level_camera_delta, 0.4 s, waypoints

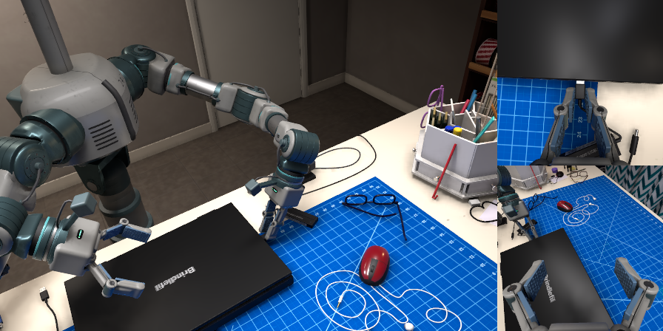R -221 489 410, 82 56 9, 10 2 -99, 96. L -31 687 644, -39 89 -24, -51 1 86, 15. Camera 721, -7 61 79, 99 11 0

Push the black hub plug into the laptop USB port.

R499500500500500500500 L490500494499500501485
